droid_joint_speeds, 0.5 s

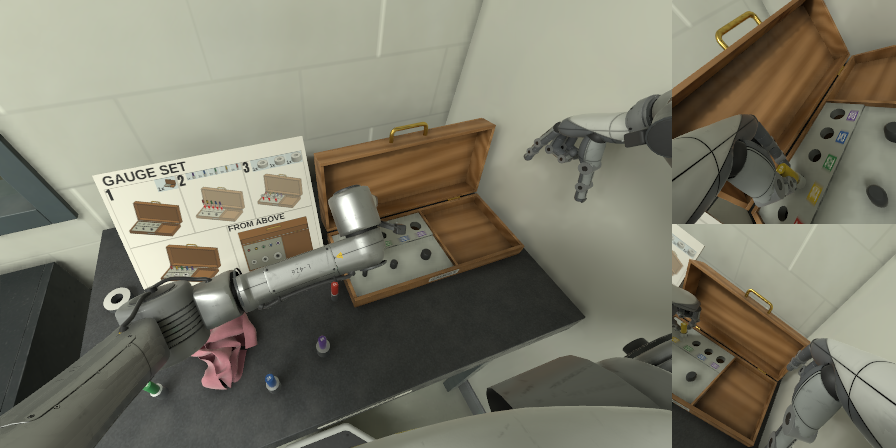R joints -12 59 37 133 67 -92 19, 421 -547 281, 0 0 -100, 100 0 0, 74, tips 9 -10 133, 17 112 134, 7 47 80, -11 43 72. L joints 52 -1 -71 86 13 -75 63, 557 -241 70, 4 -3 -100, -88 48 -5, 3, tips 16 -37 134, 17 -63 135, 7 -48 68, -11 -47 60. Torso joints 831. Base. Head -18 50. Camera 128 -28 665, 61 -20 -77, -31 -95 0

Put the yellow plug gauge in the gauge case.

[0.00, 0.00, 0.00, 0.00, 0.00, 0.00, 0.00, 0.29, 0.000, 0.000, 0.000, 0.000, 0.000, 0.000, 0.000, 0.000, 0.000, 0.000, 0.000, 0.000, -0.01, -0.01, -0.01, -0.03, -0.01, 0.03, 0.00, 1.00, 0.000, 0.016, 0.006, -0.002, -0.016, 0.007, 0.000, 0.000, 0.000, 0.000, 0.000, 0.000, 0.000, 0.000, 0.000, 0.000, 0.00, 0.00]
